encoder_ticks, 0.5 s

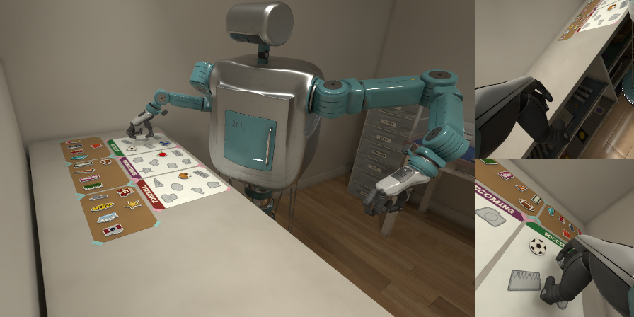R joints -48 9 73 125 61 -63 -5, 110 -580 27, 0 0 -100, 77 -63 0, 24, tips 16 20 106, 17 74 107, 6 43 74. L joints 79 125 -87 124 125 -48 -59, 273 459 132, 0 0 -100, -77 64 0, 28, tips 16 -17 107, 16 -76 107, 6 -44 75. Torso joints 259. Base. Camera 983 429 535, -80 -44 -41, -51 86 7
1502,2154,2878,3466,2740,1333,1990,24,16,20,106,17,74,107,6,43,74,2946,3476,1062,3459,3473,1505,1380,28,16,-17,107,16,-76,107,6,-44,75,259,0,0,2048

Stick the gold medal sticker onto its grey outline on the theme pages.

1737,2398,2784,3295,2357,1140,2463,25,16,19,106,16,74,107,6,43,74,2946,3475,1061,3459,3473,1506,1380,28,17,-17,106,16,-77,107,6,-44,75,260,0,0,2048
